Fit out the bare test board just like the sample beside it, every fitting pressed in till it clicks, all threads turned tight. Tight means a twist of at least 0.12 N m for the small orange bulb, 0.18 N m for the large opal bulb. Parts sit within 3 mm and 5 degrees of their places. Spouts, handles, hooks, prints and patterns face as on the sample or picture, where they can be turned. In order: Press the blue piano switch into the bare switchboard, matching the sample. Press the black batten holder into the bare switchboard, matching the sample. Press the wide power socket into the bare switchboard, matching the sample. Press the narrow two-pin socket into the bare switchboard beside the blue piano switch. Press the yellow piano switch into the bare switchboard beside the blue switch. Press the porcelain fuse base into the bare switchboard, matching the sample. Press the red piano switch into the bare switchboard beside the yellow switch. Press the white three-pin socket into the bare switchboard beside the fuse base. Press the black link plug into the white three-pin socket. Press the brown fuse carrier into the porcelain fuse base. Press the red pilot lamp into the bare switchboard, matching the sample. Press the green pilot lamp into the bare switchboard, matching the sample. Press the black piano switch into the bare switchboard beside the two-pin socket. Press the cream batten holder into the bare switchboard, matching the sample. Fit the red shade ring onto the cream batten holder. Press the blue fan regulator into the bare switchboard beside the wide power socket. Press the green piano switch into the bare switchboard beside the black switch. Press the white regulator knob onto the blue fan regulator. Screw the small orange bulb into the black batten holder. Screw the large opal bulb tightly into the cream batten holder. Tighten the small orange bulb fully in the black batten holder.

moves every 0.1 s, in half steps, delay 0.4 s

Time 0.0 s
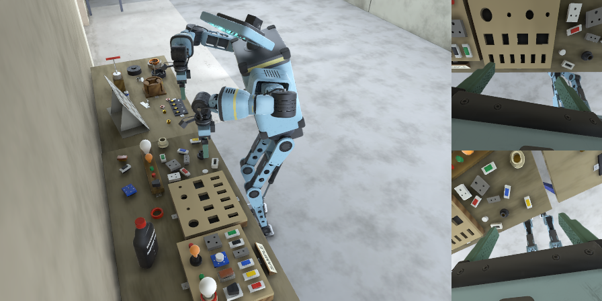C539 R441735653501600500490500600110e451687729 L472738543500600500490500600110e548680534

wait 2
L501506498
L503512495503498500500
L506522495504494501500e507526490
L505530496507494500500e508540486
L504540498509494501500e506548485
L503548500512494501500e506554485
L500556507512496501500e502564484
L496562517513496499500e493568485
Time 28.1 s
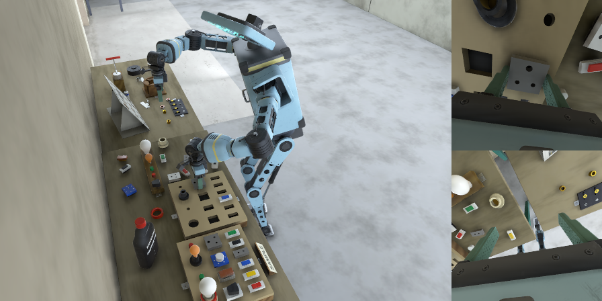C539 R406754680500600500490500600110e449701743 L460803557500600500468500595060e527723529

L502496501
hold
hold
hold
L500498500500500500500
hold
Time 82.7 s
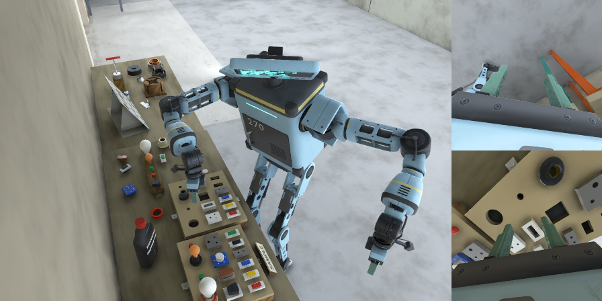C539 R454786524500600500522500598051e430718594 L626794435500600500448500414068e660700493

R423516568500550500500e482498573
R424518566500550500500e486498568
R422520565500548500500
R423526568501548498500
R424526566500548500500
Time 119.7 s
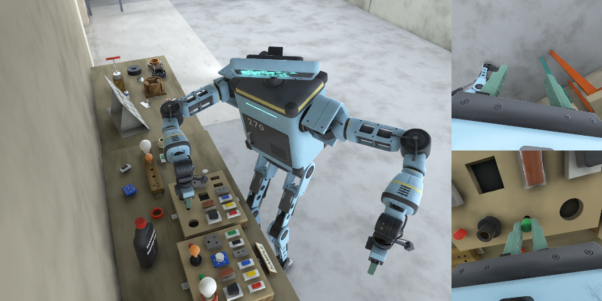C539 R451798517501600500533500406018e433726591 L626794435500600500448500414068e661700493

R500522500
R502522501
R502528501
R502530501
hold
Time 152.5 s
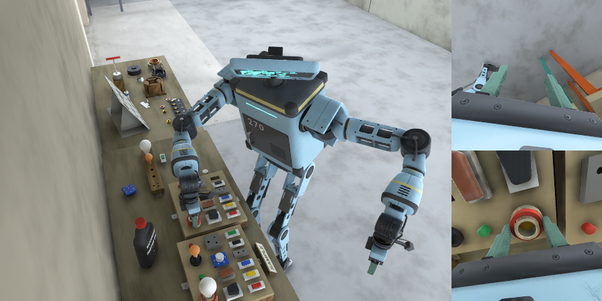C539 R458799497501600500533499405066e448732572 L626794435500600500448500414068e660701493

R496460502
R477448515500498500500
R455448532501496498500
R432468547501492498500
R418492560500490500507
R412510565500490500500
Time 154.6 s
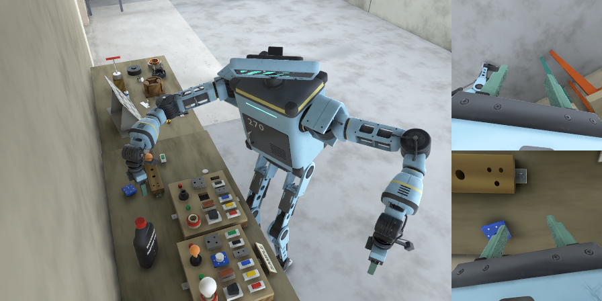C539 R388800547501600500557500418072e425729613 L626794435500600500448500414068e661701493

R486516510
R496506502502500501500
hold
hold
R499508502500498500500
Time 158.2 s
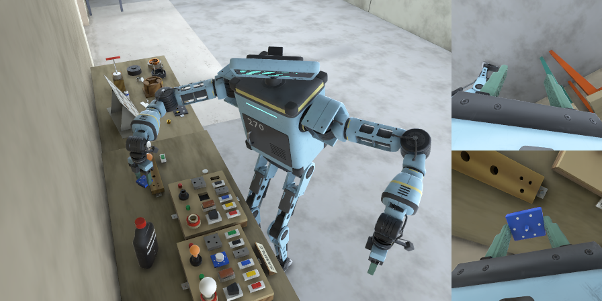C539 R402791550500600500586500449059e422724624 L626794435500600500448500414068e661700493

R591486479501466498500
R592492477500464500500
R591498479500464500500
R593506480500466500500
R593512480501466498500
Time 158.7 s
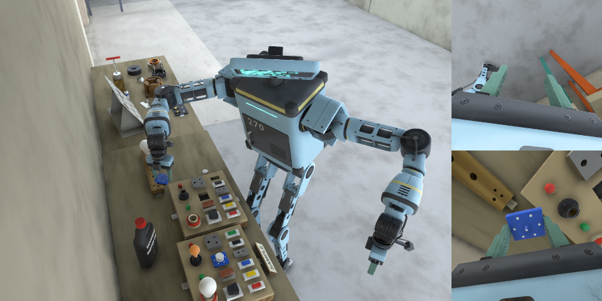C539 R426784545500600500598500478059e422722621 L626794435500600500448500414068e660700493

R590520480501466498500e511508454
R585528480498466499500
R576540483498470499500
R561546487500476500500
R540546492500486500500
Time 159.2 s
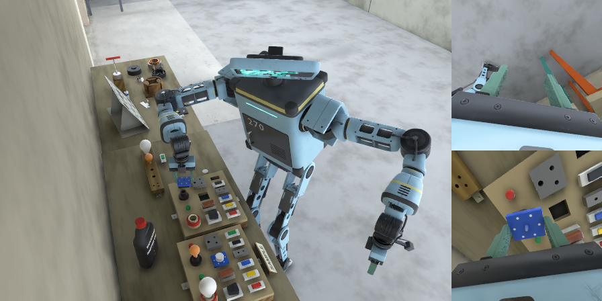C539 R453786539500600501599500514059e425724610 L626794435500600500448500414068e661700493

R518536496500494500500
R504520501
R500506500
hold
hold
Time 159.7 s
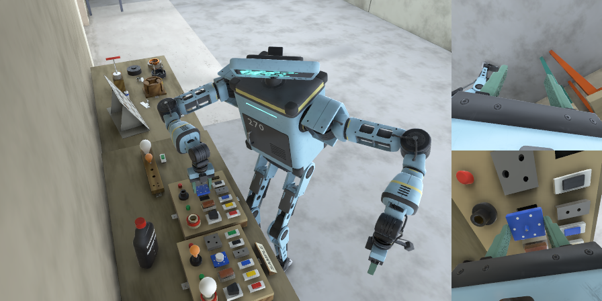C539 R467796536500600500595500532059e428731602 L626794435500600500448500414068e660701493

R500506500
R499514502
R499520502
R500520500
R500520500
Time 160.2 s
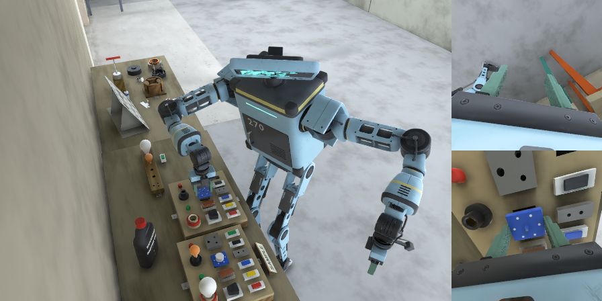C539 R467798536500600500595500532059e429731602 L626794435500600500448500414068e661701493

R500520500
R500520500
R499526502
R499528502
hold
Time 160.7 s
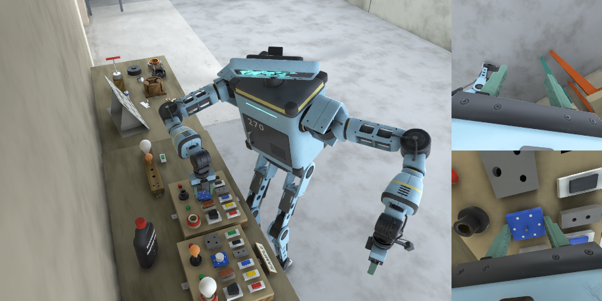C539 R467802536500600500595500532059e429734602 L626794435500600500448500414068e661700493

hold
hold
R499512502
R499500502
R500496500
hold
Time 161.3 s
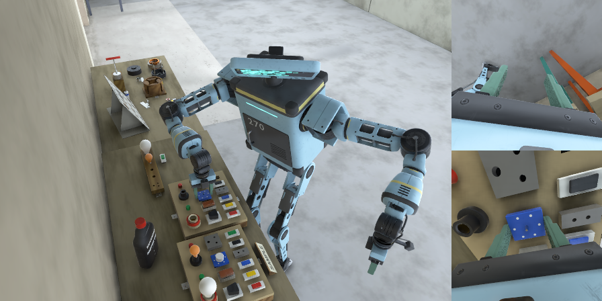C539 R467802536500600500595500532059e429734602 L626794436500600500448500414068e660701493

hold
hold
R500500500
hold
hold
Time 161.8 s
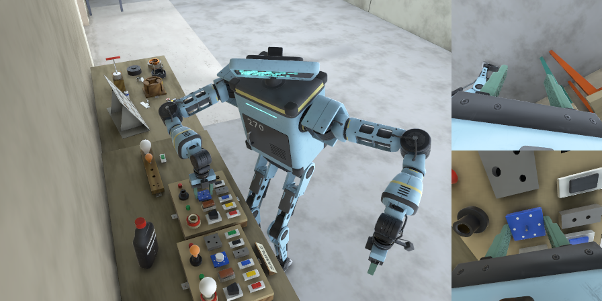C539 R467802536500600500595500532059e429734602 L626794435500600500448500414068e661701493

hold
R500500500500500500510
R500500500500500500508
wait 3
R499486502
R498464503
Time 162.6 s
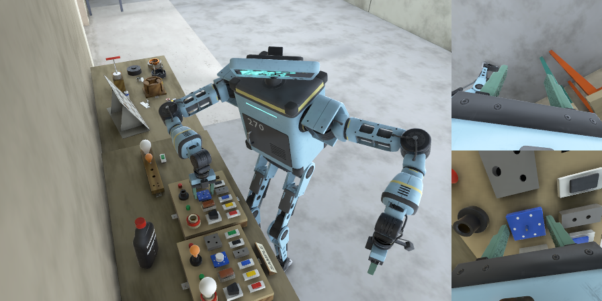C539 R467802536500600500595500532067e429734602 L626794435500600500448500414068e661700493

R488442516
R474432533
R458440556
R446458572501502498471
R440478580
R439488582
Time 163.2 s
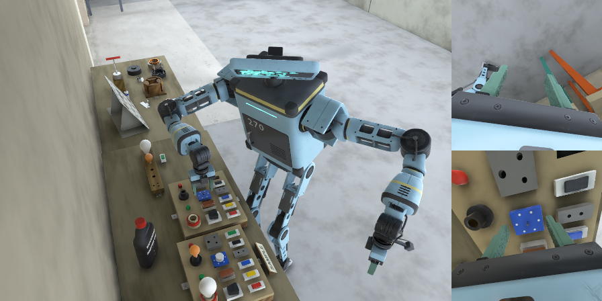C539 R466793538500600500595500532067e426728606 L626794435500600500448500414068e661701493

R440496585500502500500
R440498585
R438502584e507482601
R438504584e514480598
R438506584
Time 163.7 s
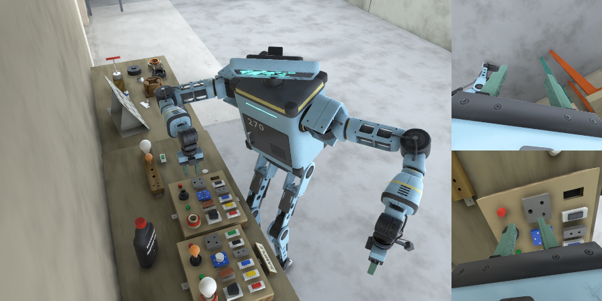C539 R449785561501600499595500531038e422723633 L626794435500600500448500414068e660701493

R438508584502502501500
R438514584
R438514584500502500500
R439516582500502500500
R440520580
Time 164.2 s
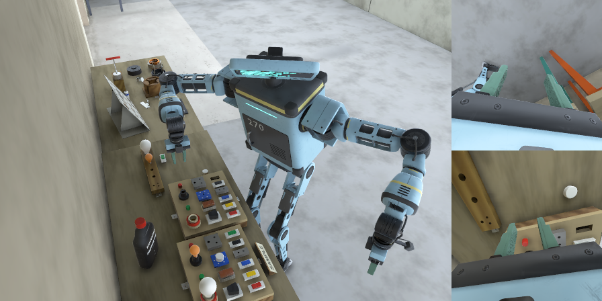C539 R434786581501600499595499531038e426719660 L626794435500600500448500414068e661701493

R440530580
R444540576500502500500
R453554562
R468564546
R480558528
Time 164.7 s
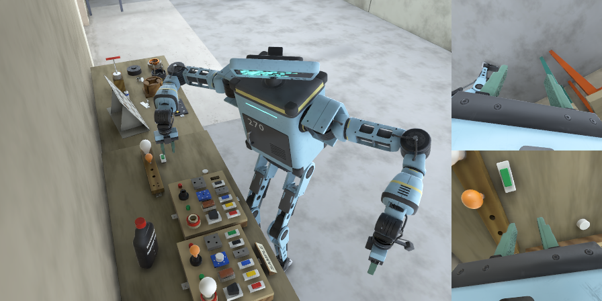C539 R418790603501600500596499529038e435717677 L626794435500600500448500414068e660701493

R492544511
R499524502
R500510500
hold
hold
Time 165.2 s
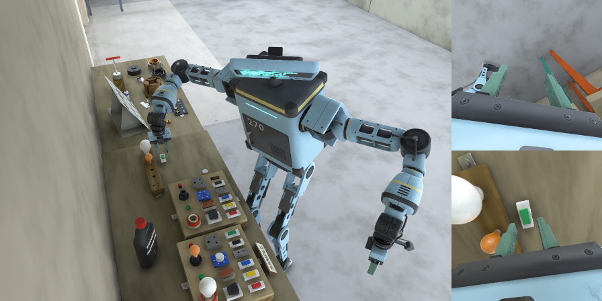C539 R408806616501600499596499529038e437718680 L626794435500600500448500414068e660701493

R501512498
R502522497
R501526498
R500524500
R500514500
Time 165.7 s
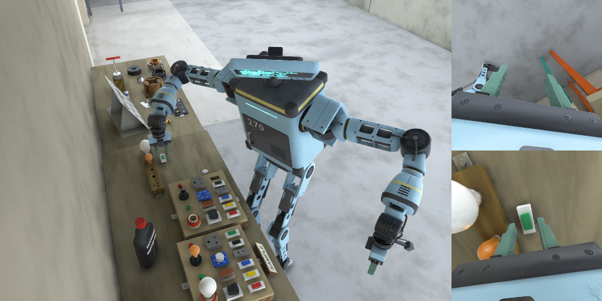C539 R408808616501600499596499528038e437719679 L626794435500600500448500414068e660701493

R500504500500502500500
hold
R500500500500500500462
hold
hold
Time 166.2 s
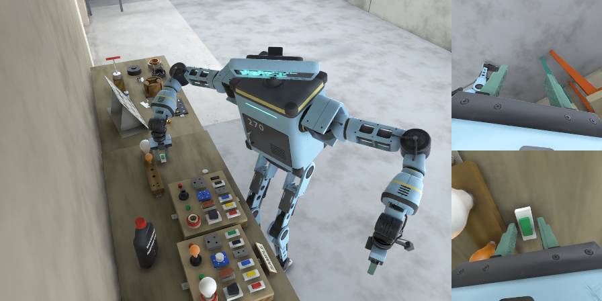C539 R409813616501600499596499528038e436720678 L626794435500600500448500414068e660701493

hold
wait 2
R509484494500496500500
R519468487500488500500
R539454473500474500500
R559450458500462500500
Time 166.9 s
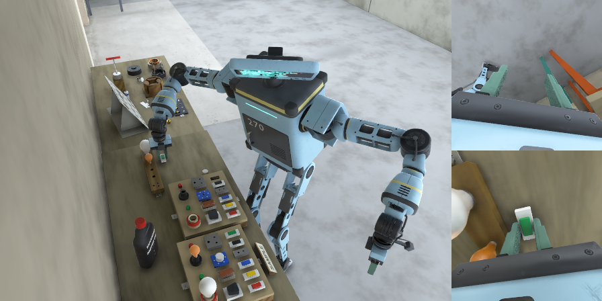C539 R409813616501600500596499528025e436720678 L626794435500600500448500414068e660701493

R570452449500454500500
R575458446500450500500e485494477
R579464443501448498500e479500468
R579466443500448500500
R584472444501448498500
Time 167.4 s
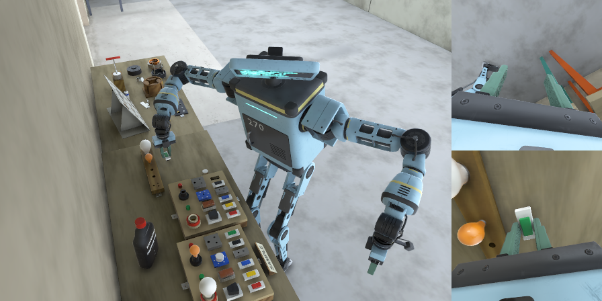C539 R419803609500600500588500548025e436719678 L626794435500600500448500414068e660701493

R583474441500446500500
R583482441500446500500
R585488443500446500500
R585492443501446498500e473514407
R584496440501446498500e476514395
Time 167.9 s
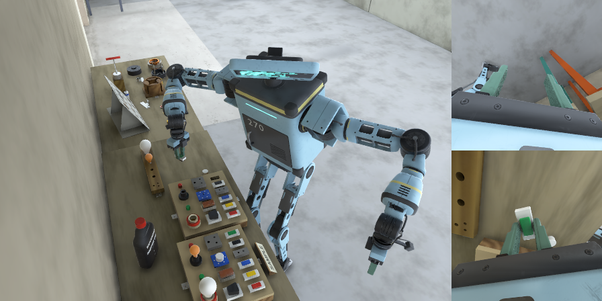C539 R440793594500600500555500584025e429720666 L626794435500600500448500414068e660701493

R584502440500446500500e483518385
R584510444498446499500e492524387
R577514447498450499500e502524394
R567520454500456500500e509524404
R546526469500472500500
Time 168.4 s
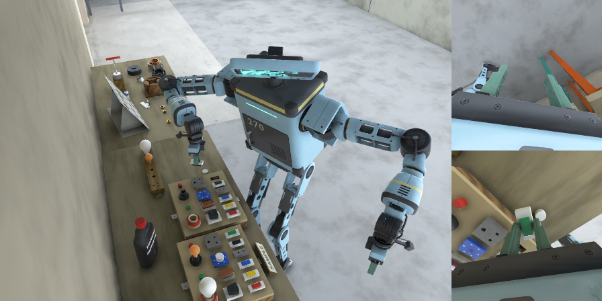C539 R465791577500600501501499600025e423725640 L626794435501600500448500414068e660701493

R524528483498484499500
R509518494
hold
hold
hold
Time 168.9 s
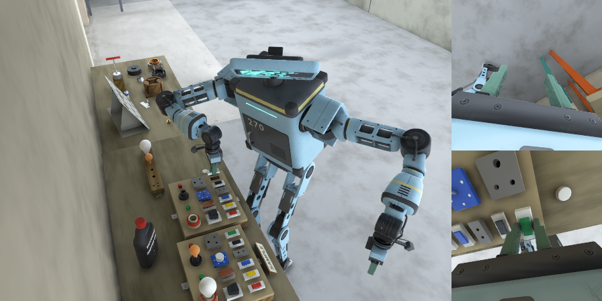C539 R480796567500600501469499595025e424731619 L626794435500600500448500414068e660701493

R499506502
R499514502
R500520503
R502520501
R500520500
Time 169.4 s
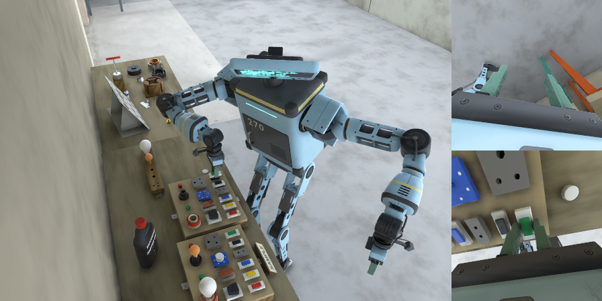C539 R480798567500600500468500595025e424732619 L626794435500600500448500414068e660701493

R498520499
R500518500
R500524500
hold
hold
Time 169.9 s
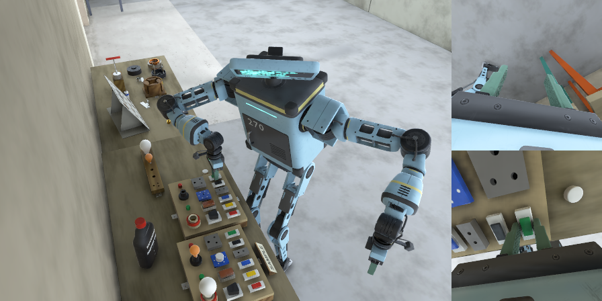C539 R480802567500600500468500595025e425734619 L626794435500600500448500414068e661700493

hold
hold
R500510500
R500500500
R500496500
hold
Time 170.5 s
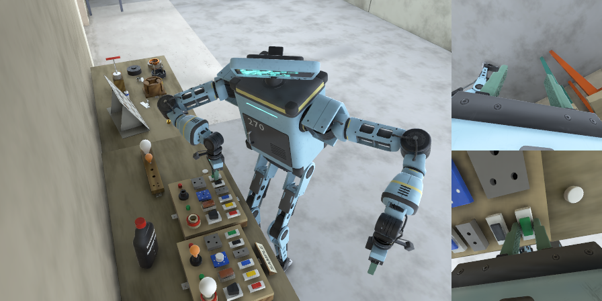C539 R480803567500600500468500595025e425735619 L626794435500600500448500414068e660701493

hold
hold
R500500500
hold
hold
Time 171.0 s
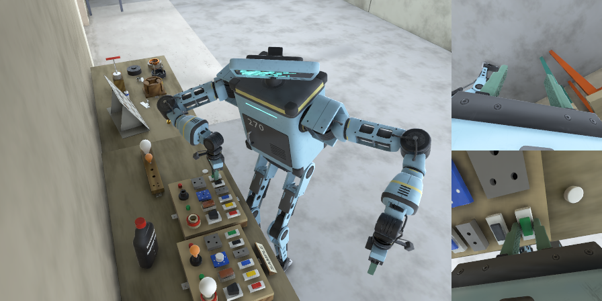C539 R480803567500600500468500595025e425735619 L626794435500600500448500414068e661701493

hold
R500500500500500500510
R500500500500500500509
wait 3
R500486500
R499470502501500498500
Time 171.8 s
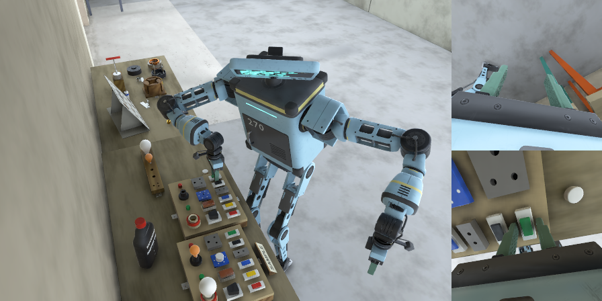C539 R480802567500600500468500595034e425735619 L626794435500600500448500414068e660701493

R494458508502500497500
R488452521503500495500
R475470541504500491500
R463500559506500485509
R459526569506500482500
R459542569507500483500
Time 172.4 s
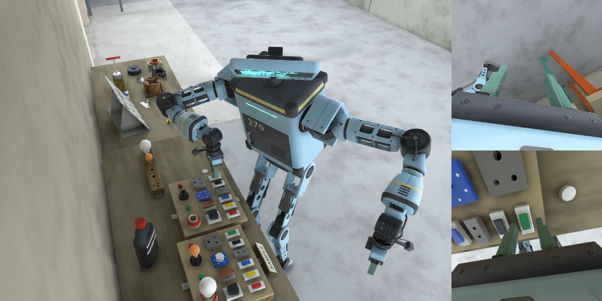C539 R479794569502600501468500595034e423730623 L626794435500600500448500414068e661701493

R467552557506500487500
R474558543504500491500
R484552526502498494500
R492538511502500497500
R498520503
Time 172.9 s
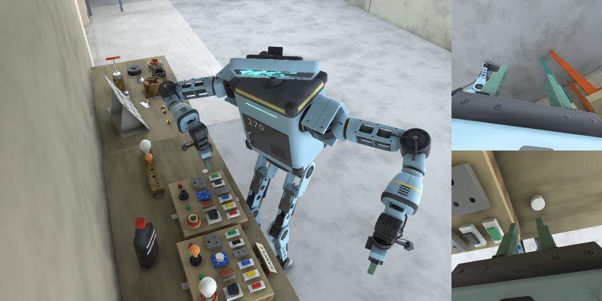C539 R469801585516598506468499595034e424729648 L626794435500600500448500414068e660701493

R500508500500500500500
hold
hold
R500512500
R500524500e499504494
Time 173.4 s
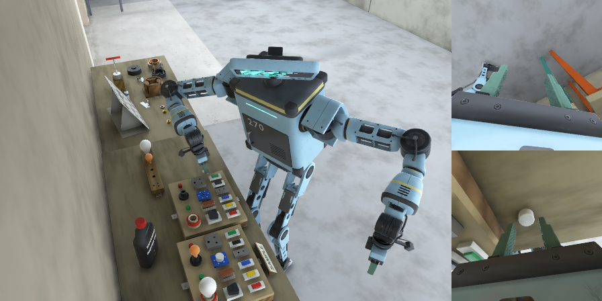C539 R467809589519598507467499594043e426731651 L626794435500600500448500414068e661701493

R500526503e499506492
R500522500
R500514500
hold
hold
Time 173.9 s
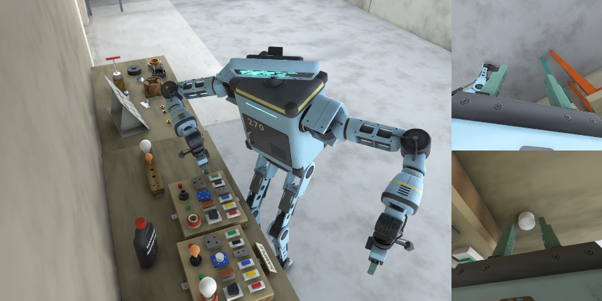C539 R467813589519598507467499595043e426732650 L626794435500600500448500414068e660701493

R500500500500500500460
R500500500500500500460
R500500500500500500460
hold
hold
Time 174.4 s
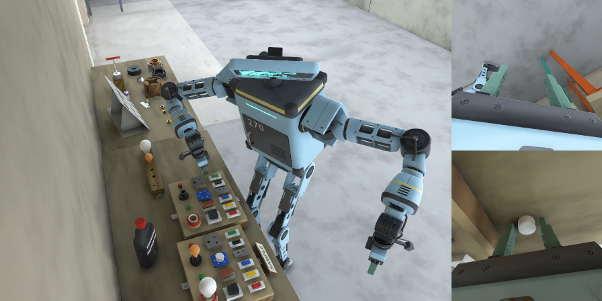C539 R467815589519598507467499595041e426733650 L626794435500600500448500414068e660701493

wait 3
R500482500
R500462497
R500438486
R502424470
R503426448
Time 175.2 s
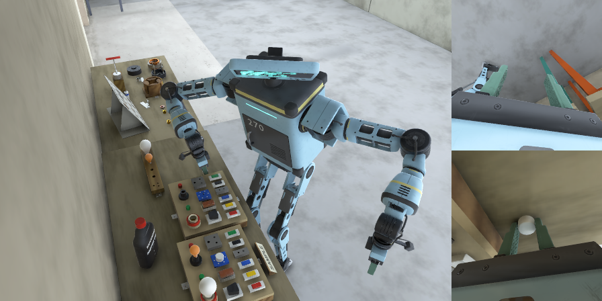C539 R467814589519598507467499595030e426732650 L626794435500600500448500414068e660701493

R501436430
R500450417e488484420
R500460410e494486412
R501472405e498492410
R502482404e503498409
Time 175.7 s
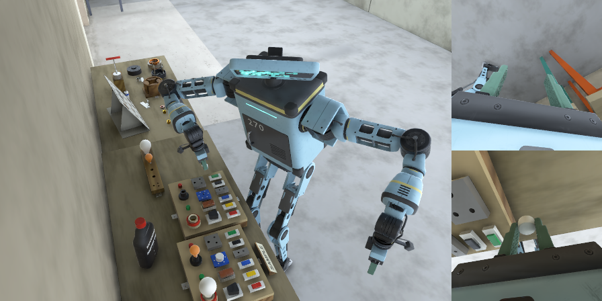C539 R467796578519598507467499594030e423727642 L626794435500600500448500414068e660701493

R503490402e509502411
R502494401497500500500e514502414
R501508412e518508422
R500520427e521512436
R500526451
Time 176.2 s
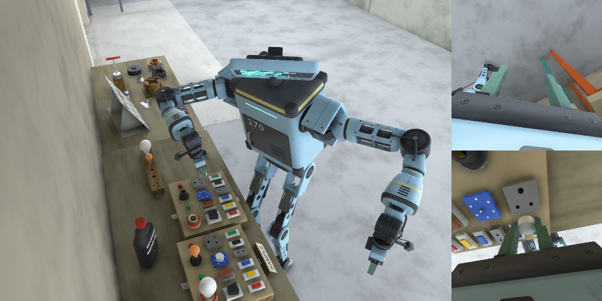C539 R467789553519598508467499594030e423725618 L626794435500600500448500414068e660701493

R500528476
R500518493
R498504499
hold
hold
